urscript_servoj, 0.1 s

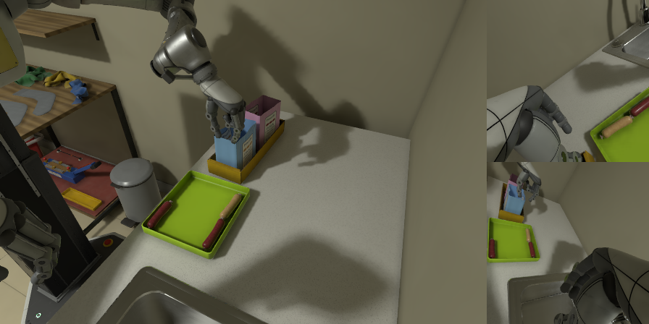R joints 35 61 -28 127 69 -73 14, 580 -239 271, 0 0 -100, 70 71 0, 31, tips 15 27 134, 25 74 136, 6 74 135, -11 75 132. L joints 47 65 -66 122 34 -63 75, 620 243 175, 0 -5 -100, -100 6 0, 17, tips 15 -27 134, 17 -74 136, 7 -48 80, -11 -44 71. Torso joints 916. Base. Camera 929 -298 607, -33 69 -64, 91 42 -1
servoj([0.6168, 1.0678, -0.4808, 2.2136, 1.1961, -1.2770, 0.2439]) # right
rq_move(179) # right
set_thumb([0.015, 0.027, 0.134]) # right
set_index([0.025, 0.074, 0.136]) # right
set_middle([0.006, 0.074, 0.135]) # right
set_ring([-0.011, 0.075, 0.132]) # right
servoj([0.8263, 1.1423, -1.1455, 2.1285, 0.5865, -1.1082, 1.3060]) # left
rq_move(212) # left
set_thumb([0.015, -0.027, 0.134]) # left
set_index([0.017, -0.074, 0.136]) # left
set_middle([0.007, -0.048, 0.080]) # left
set_ring([-0.011, -0.044, 0.071]) # left
set_torso([0.916])
set_base([0.000, 0.000, 0.0000])

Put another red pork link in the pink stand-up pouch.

servoj([0.6148, 1.0697, -0.4786, 2.2172, 1.1968, -1.2763, 0.2453]) # right
set_thumb([0.015, 0.028, 0.134]) # right
set_ring([-0.011, 0.074, 0.131]) # right
servoj([0.8428, 1.0090, -1.1595, 2.0818, 0.5364, -1.1797, 1.3592]) # left
set_thumb([0.015, -0.028, 0.134]) # left
set_middle([0.007, -0.048, 0.079]) # left
set_ring([-0.011, -0.044, 0.070]) # left
set_base([0.000, 0.000, 0.0002])
